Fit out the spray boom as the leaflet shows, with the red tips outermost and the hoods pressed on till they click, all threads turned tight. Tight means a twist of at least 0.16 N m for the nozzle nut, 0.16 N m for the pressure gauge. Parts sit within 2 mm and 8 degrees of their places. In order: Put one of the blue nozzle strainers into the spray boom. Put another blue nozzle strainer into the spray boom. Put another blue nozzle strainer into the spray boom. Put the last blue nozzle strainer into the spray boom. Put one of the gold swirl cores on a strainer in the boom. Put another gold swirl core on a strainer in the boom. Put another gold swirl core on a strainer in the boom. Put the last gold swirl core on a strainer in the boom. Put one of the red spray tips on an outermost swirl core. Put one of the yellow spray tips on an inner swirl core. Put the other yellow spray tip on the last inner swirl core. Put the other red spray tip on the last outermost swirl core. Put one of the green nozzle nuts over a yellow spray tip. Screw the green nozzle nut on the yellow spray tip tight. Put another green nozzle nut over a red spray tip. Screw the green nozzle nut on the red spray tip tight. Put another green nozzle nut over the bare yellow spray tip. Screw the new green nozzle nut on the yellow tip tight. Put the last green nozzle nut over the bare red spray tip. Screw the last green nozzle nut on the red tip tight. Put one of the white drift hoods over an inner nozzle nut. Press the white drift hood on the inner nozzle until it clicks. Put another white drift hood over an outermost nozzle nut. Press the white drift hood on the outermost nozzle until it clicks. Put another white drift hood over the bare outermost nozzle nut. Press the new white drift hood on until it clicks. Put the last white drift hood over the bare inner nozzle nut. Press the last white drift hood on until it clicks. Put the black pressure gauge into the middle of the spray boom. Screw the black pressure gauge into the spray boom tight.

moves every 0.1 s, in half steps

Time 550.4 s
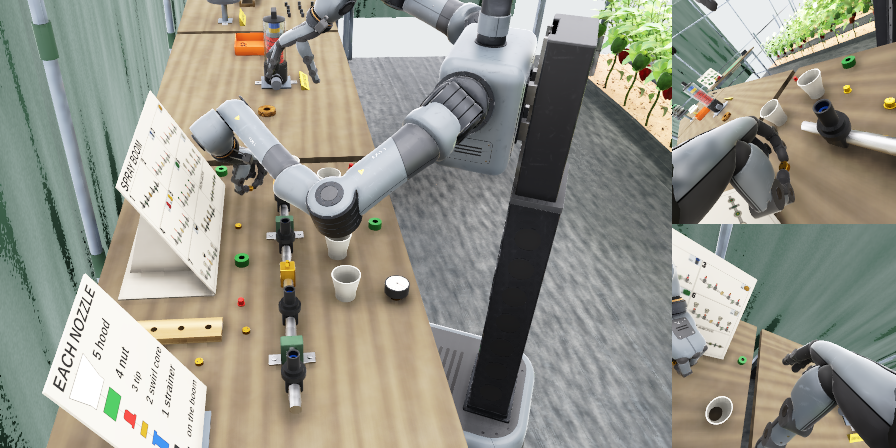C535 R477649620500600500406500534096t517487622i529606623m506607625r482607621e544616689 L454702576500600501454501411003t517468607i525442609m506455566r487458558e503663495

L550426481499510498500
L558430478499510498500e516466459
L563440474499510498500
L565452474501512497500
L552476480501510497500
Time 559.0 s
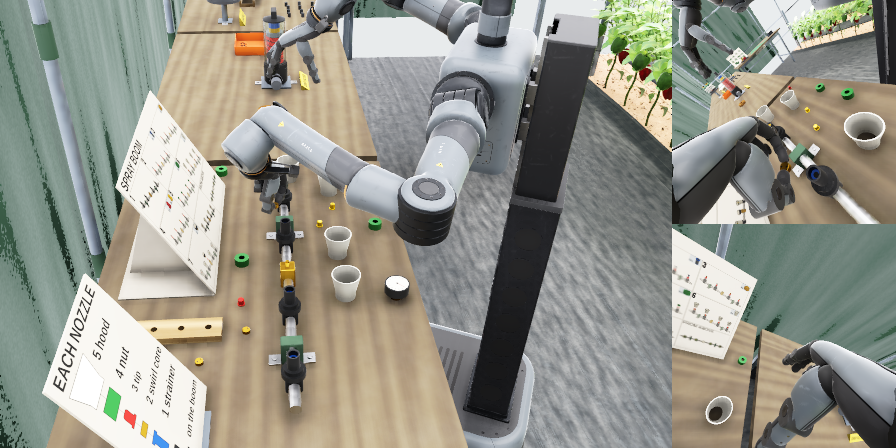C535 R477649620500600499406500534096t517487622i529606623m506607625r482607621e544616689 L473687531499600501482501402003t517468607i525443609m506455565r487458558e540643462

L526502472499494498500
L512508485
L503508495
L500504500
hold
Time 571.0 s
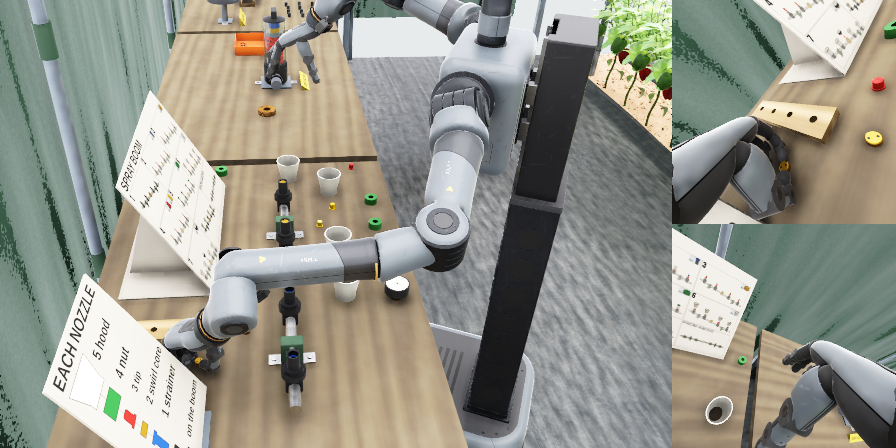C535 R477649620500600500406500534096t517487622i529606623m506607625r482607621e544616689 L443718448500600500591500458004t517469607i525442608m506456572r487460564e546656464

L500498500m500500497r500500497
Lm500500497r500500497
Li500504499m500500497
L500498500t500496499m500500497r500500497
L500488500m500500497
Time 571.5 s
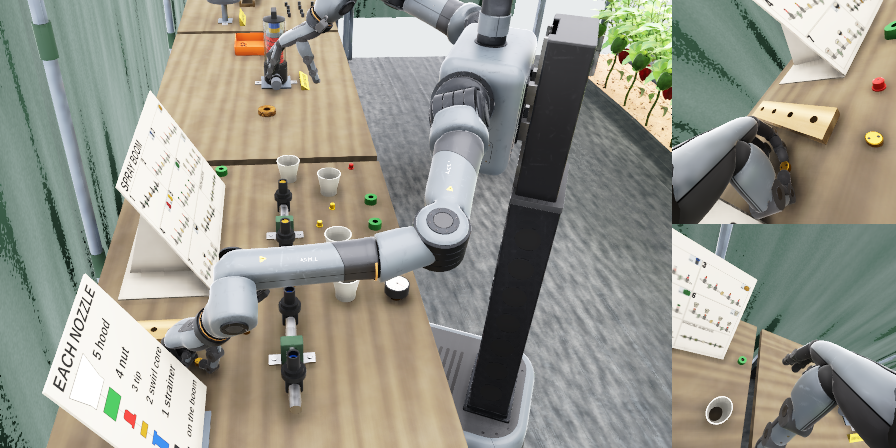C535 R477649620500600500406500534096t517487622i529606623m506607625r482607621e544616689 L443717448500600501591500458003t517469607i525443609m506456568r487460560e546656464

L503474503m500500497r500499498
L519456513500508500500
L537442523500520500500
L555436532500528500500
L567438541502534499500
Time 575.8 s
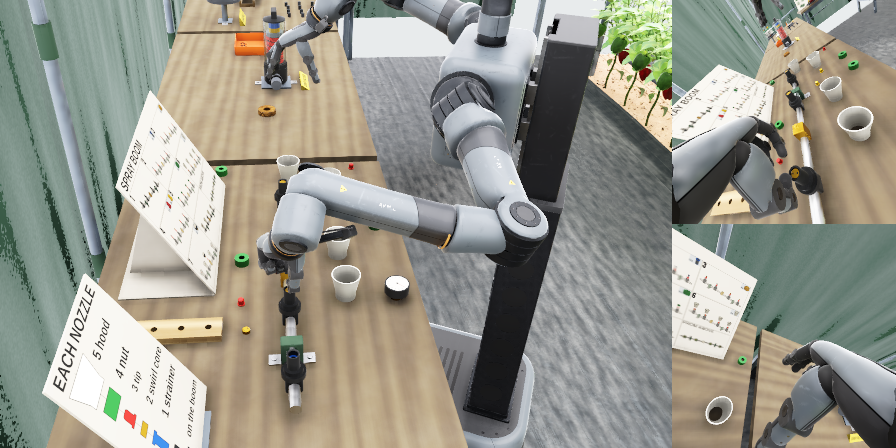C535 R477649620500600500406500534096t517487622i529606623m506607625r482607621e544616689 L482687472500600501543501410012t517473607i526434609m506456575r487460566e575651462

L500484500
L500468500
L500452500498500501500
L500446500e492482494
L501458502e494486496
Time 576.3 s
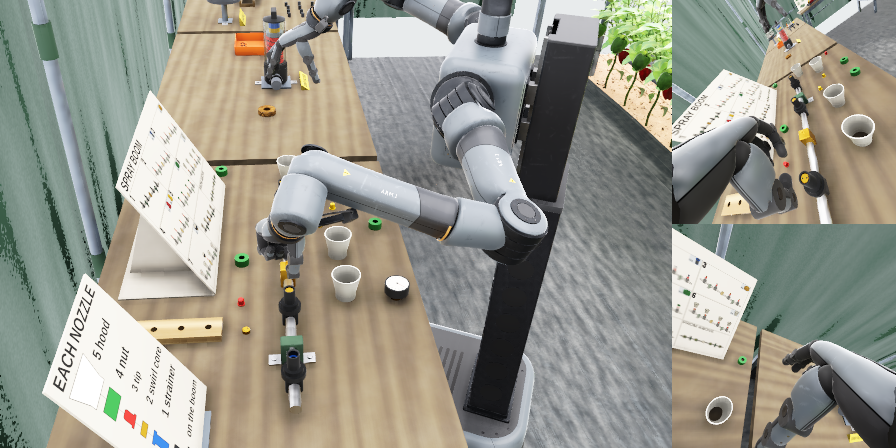C535 R477649620500600500406500534096t517487622i529606623m506607625r482607621e544616689 L482678472500600500543500410012t517473607i526434609m506456575r487460566e574649461

L501474502e495492497
L500486500e497496499
hold
hold
hold
B499500503
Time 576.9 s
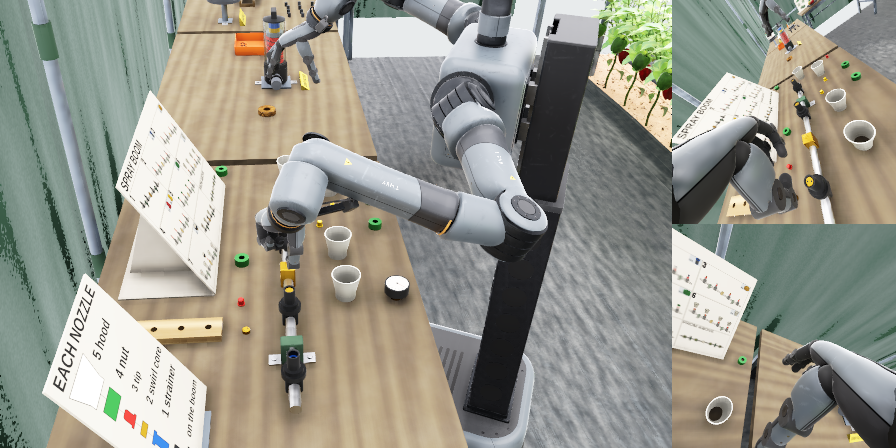C535 R477649620500600500406500534096t517487622i529606623m506607625r482607621e544616689 L482674472500600500543500410012t517473607i526434609m506456575r487460566e573647461

B496500513
B491500527
R503498497 L503500497 B487499541
R504496494 L506500494 B483499552
B479499561
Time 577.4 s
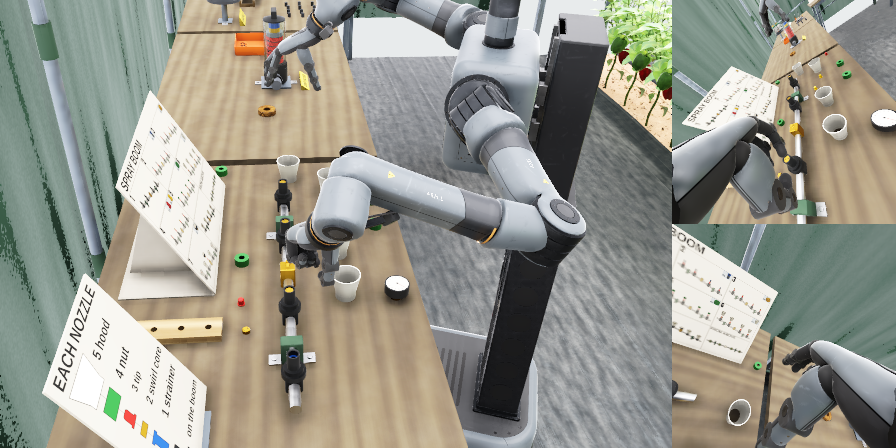C535 R478649605500600499403500523096t517487622i529606623m506607625r482607621e537616681 L500674458500600500553500415012t517473607i526434609m506456575r487460566e592647457

R501500497 L504500499 B476499567
R502500499 B475498573
B475498575
B475498574
B476498569
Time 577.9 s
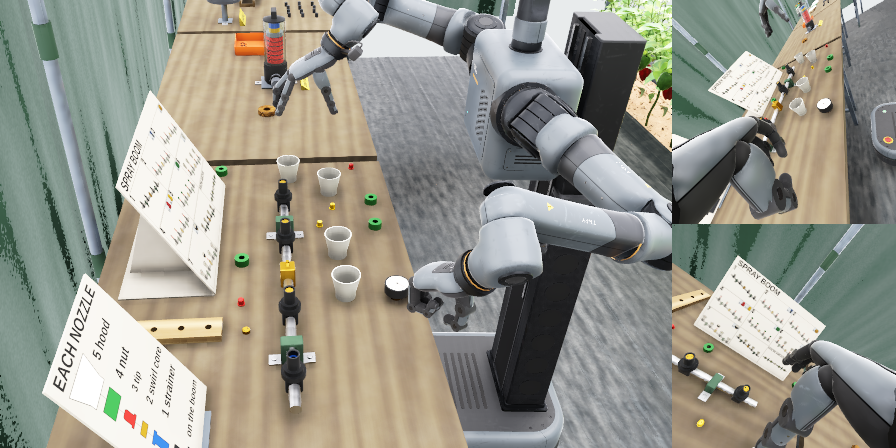C535 R488649569500600500400500496096t517487622i529606623m506607625r482607621e524616658 L549674434500600500574500432012t517473607i526434609m506456575r487460566e638648458

B477498565
B480499557
B484499546
B488499535
R495502504 L494500502 B492499523
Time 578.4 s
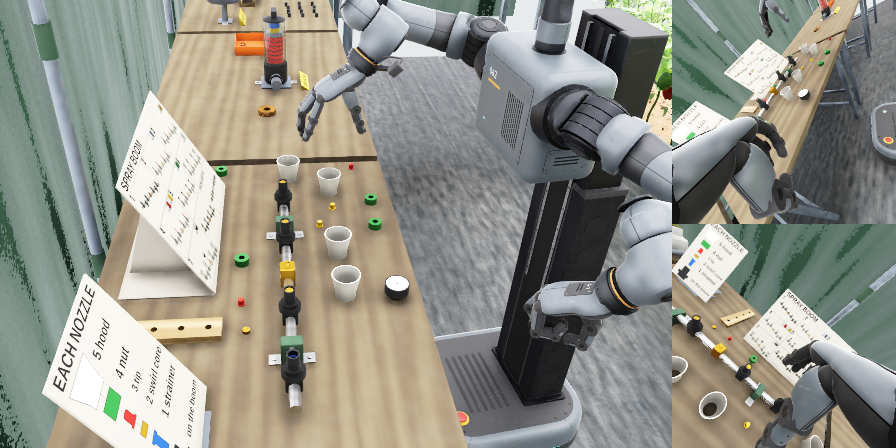C535 R503649545500600500403500476096t517487622i529606623m506607625r482607621e519616640 L589674425500600500586500449012t517473607i526434609m506456575r487460566e671648467

L494500502 B496499510
L494498502
hold
L498500501
hold
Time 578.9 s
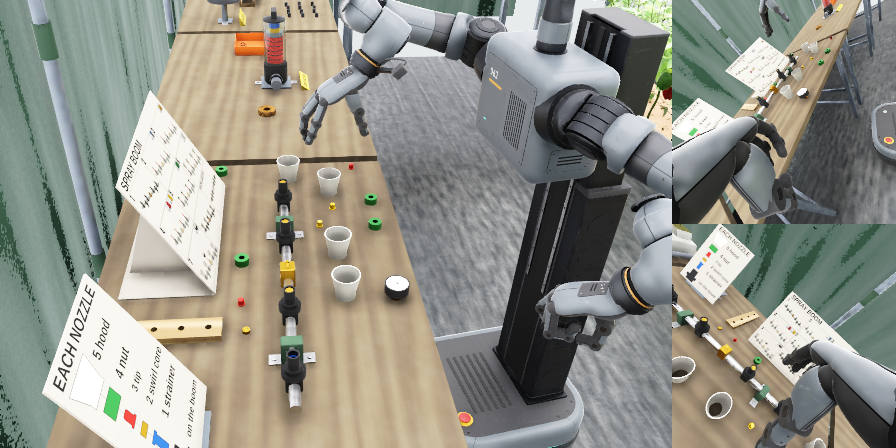C535 R503649544500600500403500474096t517487622i529606623m506607625r482607621e519616639 L592674425500600500587500450012t517473607i526434609m506456575r487460566e674648468

hold
hold
hold
hold
B500500496
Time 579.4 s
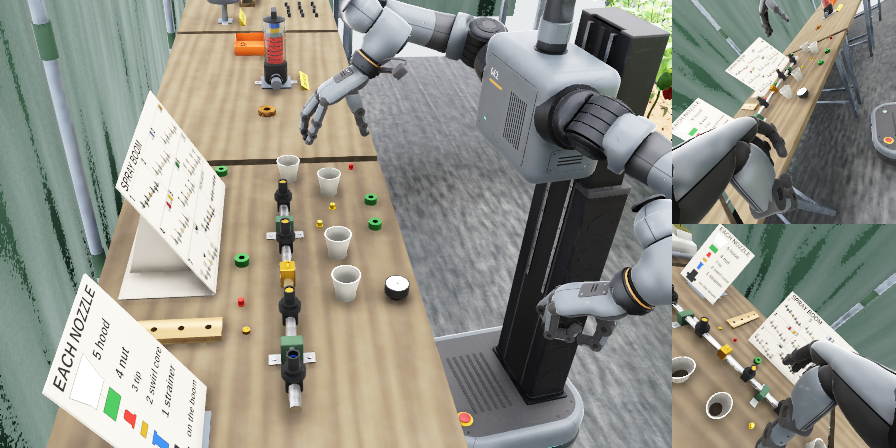C535 R503649544500600500403500474096t517487622i529606623m506607625r482607621e519616639 L592674425500600500587500450012t517473607i526434609m506456575r487460566e674648468

B500500482
B500500463
R497500505 L497498503 B500500450
L493498504 B500500451
B500500464
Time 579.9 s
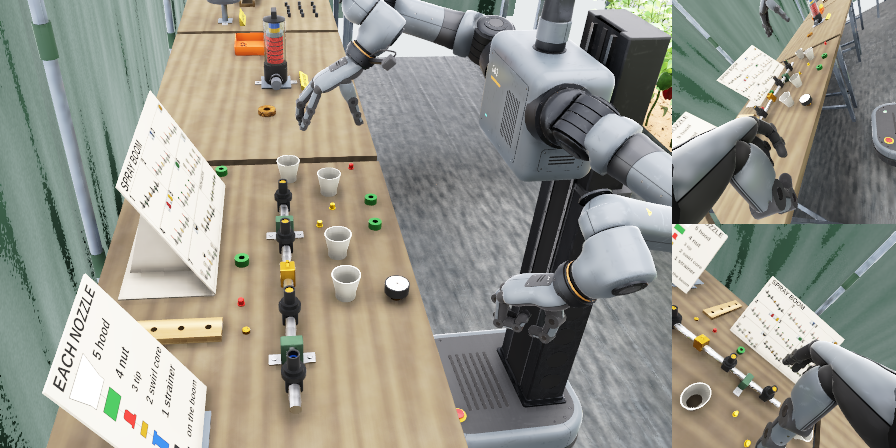C535 R500649560500600500401500487096t517487622i529606623m506607625r482607621e528616652 L572674431500600500579500439012t517473607i526434609m506456575r487460566e659648462

L502500499 B500500484
R504498492 L507502496
hold
hold
hold
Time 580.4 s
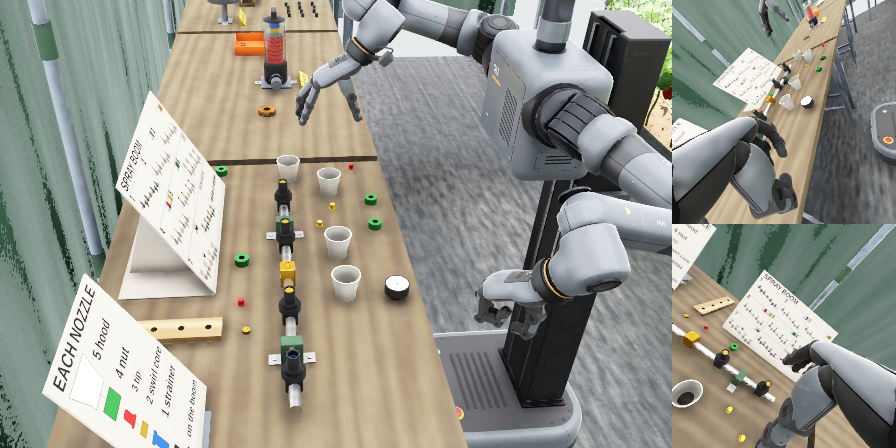C535 R500649562500600500401500490096t517487622i529606623m506607625r482607621e530616654 L569674432500600500578500437012t517473607i526434609m506456575r487460566e656648461

L499498503
R501500502
hold
hold
hold
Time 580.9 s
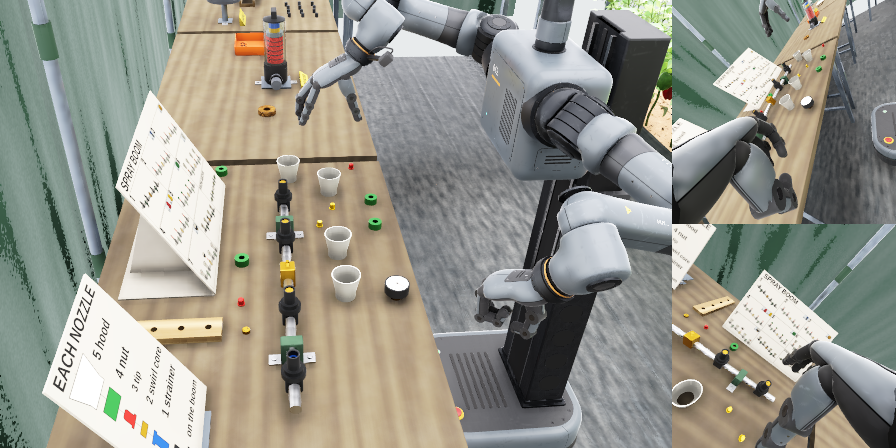C535 R500649563500600500401500490096t517487622i529606623m506607625r482607621e530616654 L569674432500600500578500437012t517473607i526434609m506456575r487460566e656648461

hold
Le492522501
Le480552503
Le470564504
Le466564505
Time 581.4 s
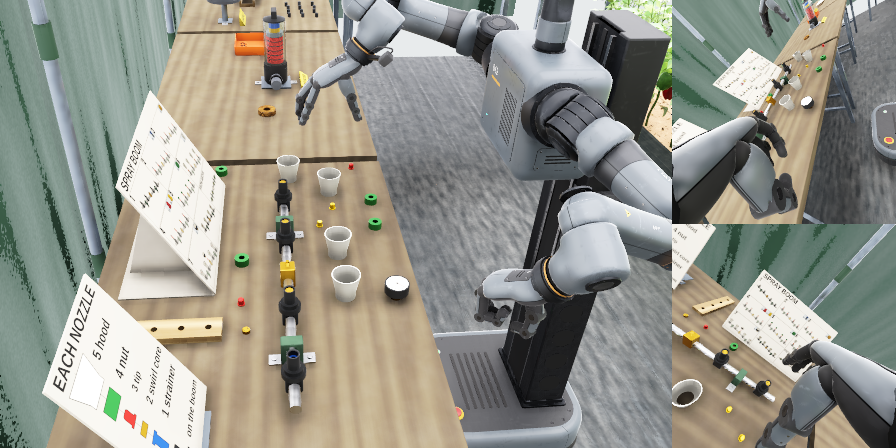C535 R500649563500600500401500490096t517487622i529606623m506607625r482607621e530616654 L569674432500600500578500437012t517473607i526434609m506456575r487460566e652657462

Le462560507
Le456558507
Le456552507
Le470532504
L500498500
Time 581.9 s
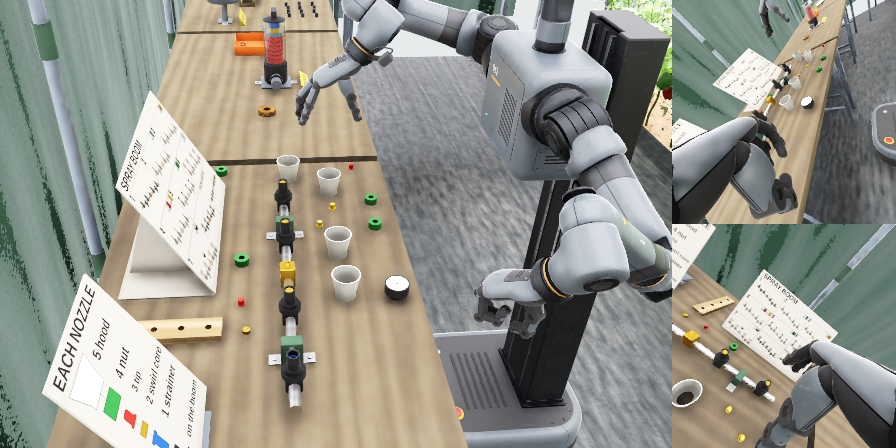C535 R500649563500600500401500490096t517487622i529606623m506607625r482607621e530616654 L569674432500600500578500437012t517473607i526434609m506456575r487460566e642671464

hold
hold
hold
L477494508500488500500e505490496
L451488517500476500500e499488492
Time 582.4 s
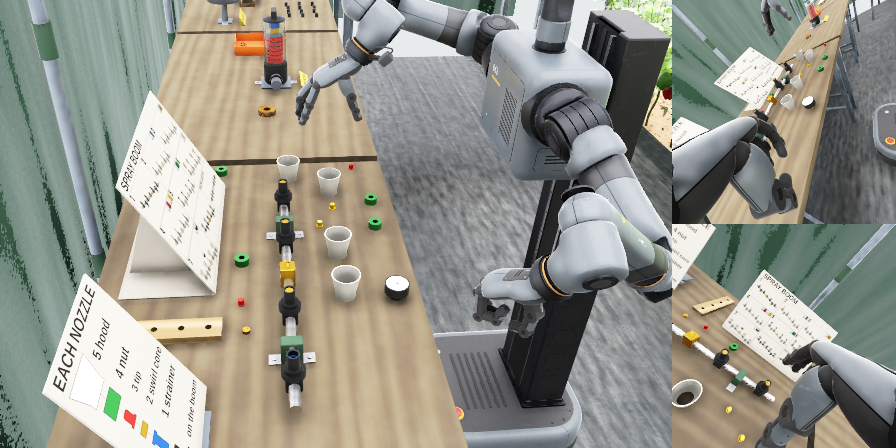C535 R500649563500600500401500490096t517487622i529606623m506607625r482607621e530616654 L567674433500600500580500440012t517473607i526434609m506456575r487460566e642670463

L432486525500470500500
L423488528500464500500
L419492528500462500500
L419494528499462503500
L419494530499462503500
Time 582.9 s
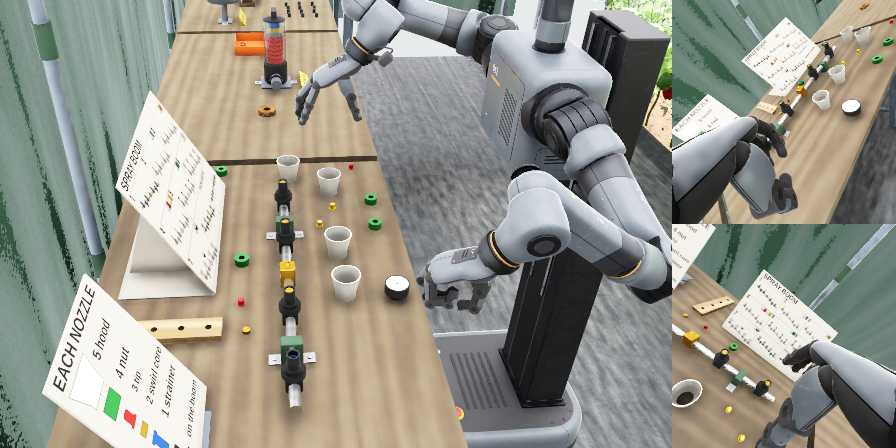C535 R500649563500600500401500490096t517487622i529606623m506607625r482607621e530616654 L546671440501600500595499469012t517473607i526434609m506456575r487460566e637668460

L419496530501460502500
L419498528501460502500
L419500528499462503500
L420502527498462501500
L420504527498462501500
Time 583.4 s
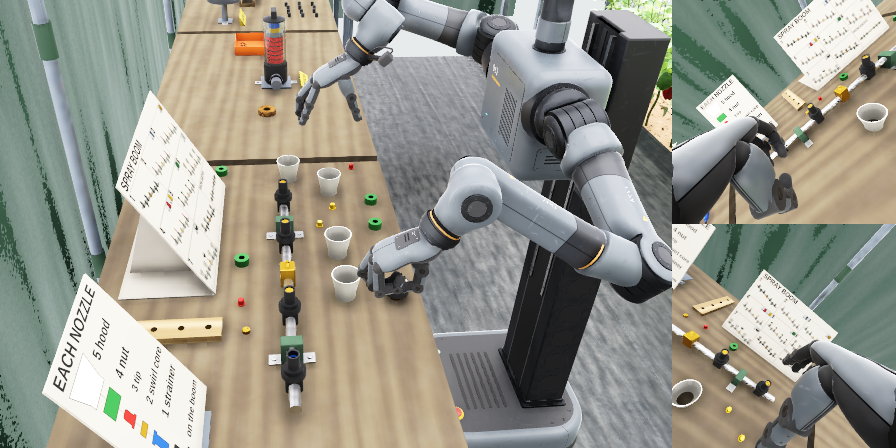C535 R500649563500600500401500490096t517487622i529606623m506607625r482607621e530616654 L524671447501600501600499505012t517473607i526434609m506456575r487460566e627663454

L419506528499460503500
L419508528499460503500
L420510527499462503500
L420514527499462503500
L419516528501462502500
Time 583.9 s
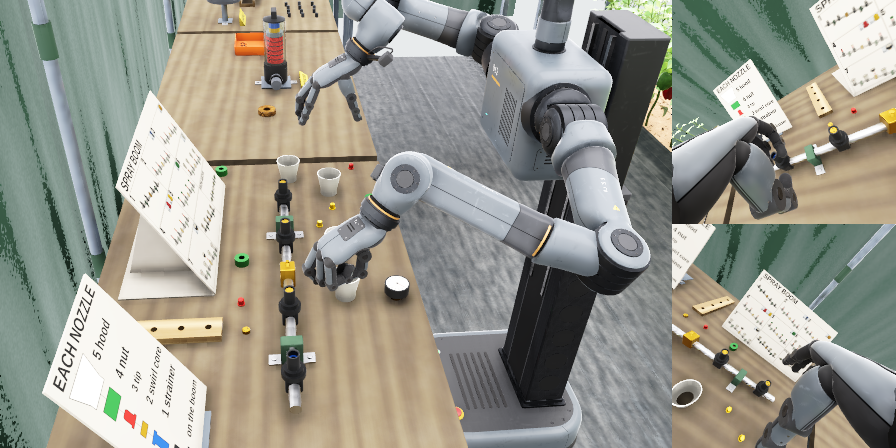C535 R500649563500600500401500490096t517487622i529606623m506607625r482607621e530616654 L502674455501600500592499540012t517473607i526434609m506456575r487460566e610654450

L418520526501460502500
L418526526501460502500
L420532527498462501500
L420538527498462501500
L419546528498462501500
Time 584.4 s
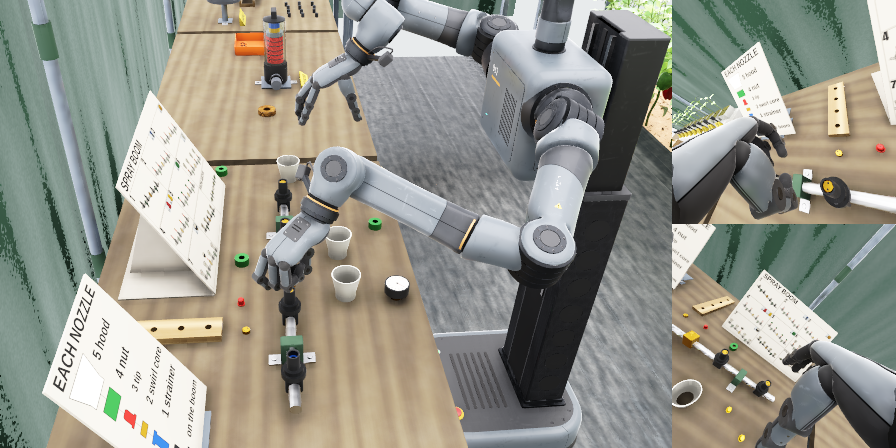C535 R500649563500600500401500490096t517487622i529606623m506607625r482607621e530616654 L480682462501600501571498570012t517473607i526434609m506456575r487460566e583658457

L423560528498464501500
L431574526498468501500
L446588521499474503500
L461592515501480502500
L477580508500488500500
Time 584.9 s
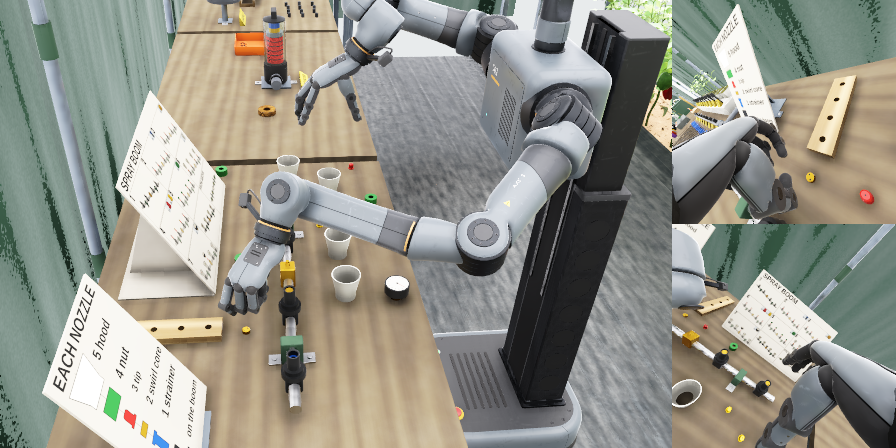C535 R500649563500600500401500490096t517487622i529606623m506607625r482607621e530616654 L463703469501600501550498587012t517473607i526434609m506456575r487460566e565665472

L492556501
L500534500
L502514499
L500504500
R500500500
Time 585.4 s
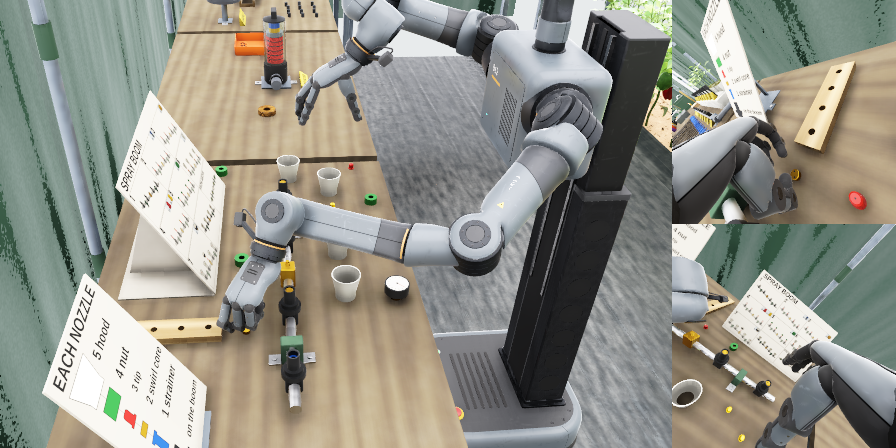C535 R500649563500600500401500490096t517487622i529606623m506607625r482607621e530616654 L462711469501600501548499588012t517473607i526434609m506456575r487460566e564667475

L499500503e499494496
hold
hold
hold
hold
L504520499
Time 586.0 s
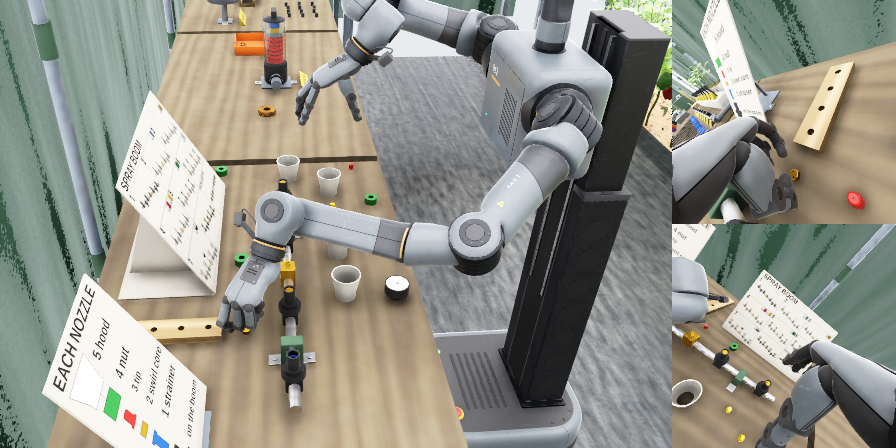C535 R500649563500600500401500490096t517487622i529606623m506607625r482607621e530616654 L462711469501600501548499588012t517473607i526434609m506456575r487460566e564667474

L508540497
L506538498
L500522500
L501510502
hold
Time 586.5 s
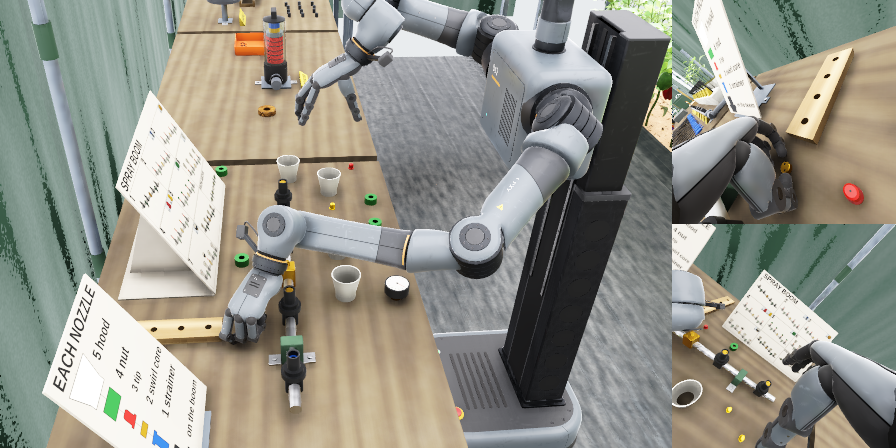C535 R500649563500600500401500490096t517487622i529606623m506607625r482607621e530616654 L463718469501600501548499588012t517473607i526434609m506456575r487460566e565669475

hold
L500502500t500498500i500503500
Lt500496500i500505500
Lt500496500
Lt500497500i500505500
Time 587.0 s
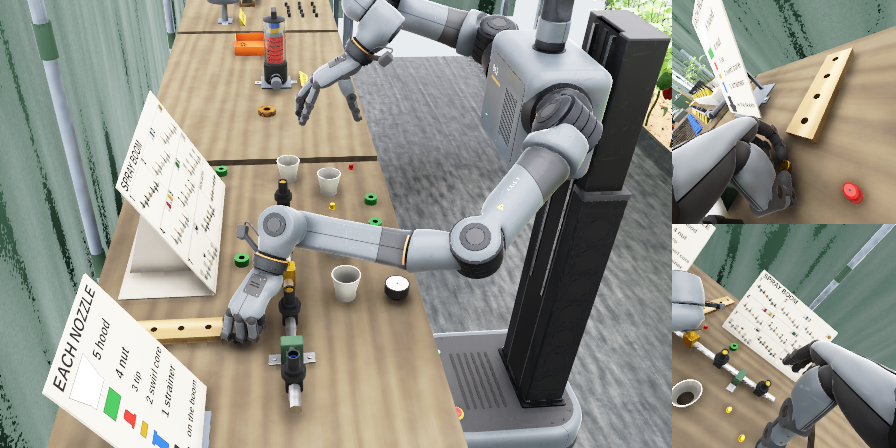C535 R500649563500600500401500490096t517487622i529606623m506607625r482607621e530616654 L463718469501600501548499588006t517470607i525439609m506456575r487460566e565669475

Lt500498500i500504500
Lt500498500i500504500
Lt500502500i500500501
Lt500500499i500501499m500500499r500500499
Lt500499499i500502498m500500497r500500497
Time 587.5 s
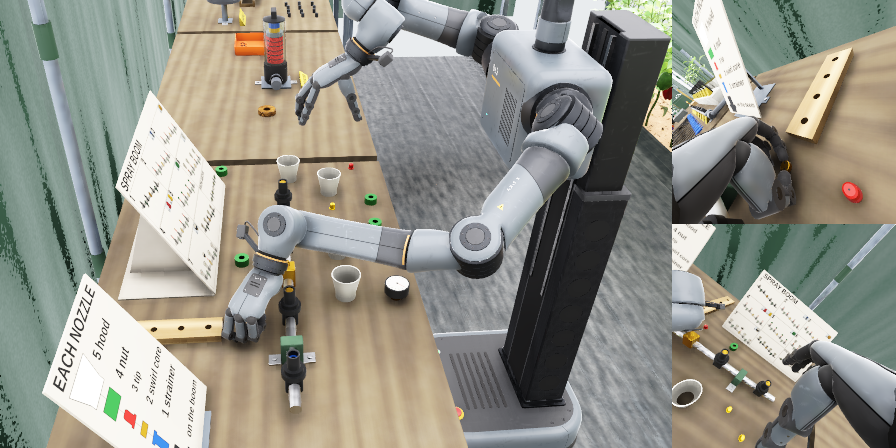C535 R500649563500600500401500490096t517487622i529606623m506607625r482607621e530616654 L463718469501600501548499588004t517470607i525442608m506456574r487460566e565669475

Lt501496499i500504499
Lm500500497r500500497
Lm500500497r500500497
Lt501496499i500503499m500500497
L500500500i500504499m500500497r500500497
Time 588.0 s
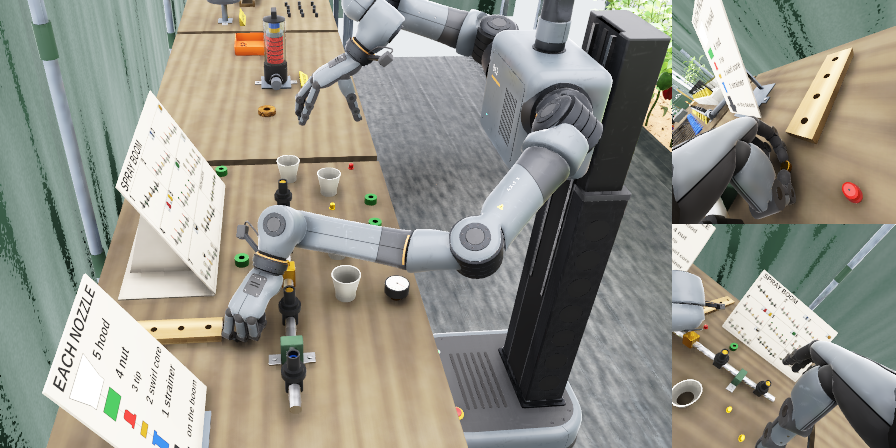C535 R500649563500600500401500490096t517487622i529606623m506607625r482607621e530616654 L463718469501600501548499588003t517469607i525443609m506456569r487460561e565669475

L500490500m500500497r500499498
L501474497
L504448492m500500498r500499499
L510426486500504500500
L523416469500508500500
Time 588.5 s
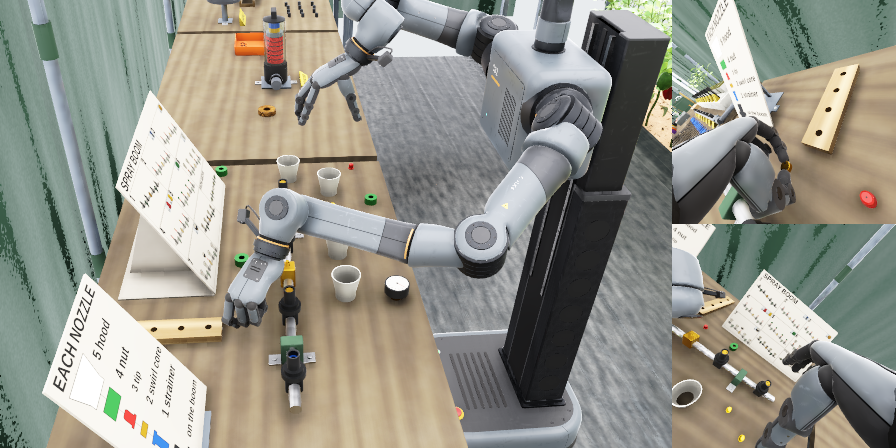C535 R500649563500600500401500490096t517487622i529606623m506607625r482607621e530616654 L464706466501600501550499587003t517469607i525443609m506456566r487459559e566666472

L535420452500512500500e536470452
L542430437500514500500e549466445
L548440429500516500500
L550450424502518499500
L550460424502520499500
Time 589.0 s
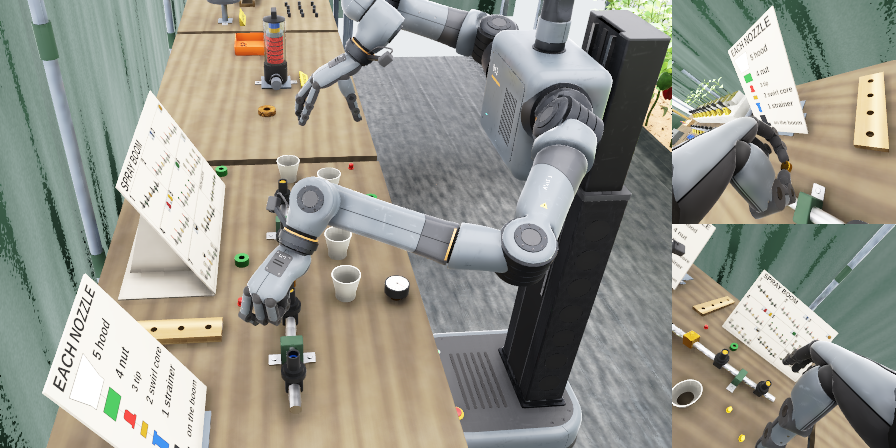C535 R500649563500600500401500490096t517487622i529606623m506607625r482607621e530616654 L477689448500600501562499578003t517469607i525443609m506456566r487459559e580658459

L553472421500520500500
L551486421500520500500
L541502440500516500500
L525514462500508500500
L511514482499504498500
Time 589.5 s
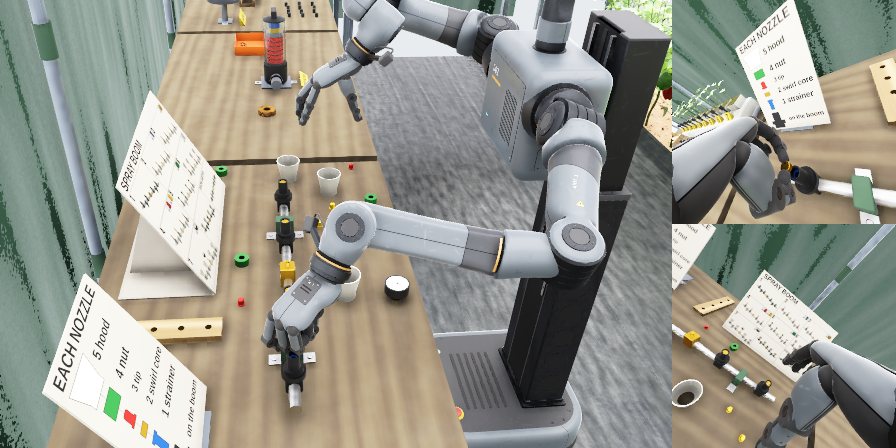C535 R500649563500600500401500490096t517487622i529606623m506607625r482607621e530616654 L487688432500600501572499569003t517469607i525443609m506456566r487459559e595654452

L503510495
hold
hold
hold
hold
hold
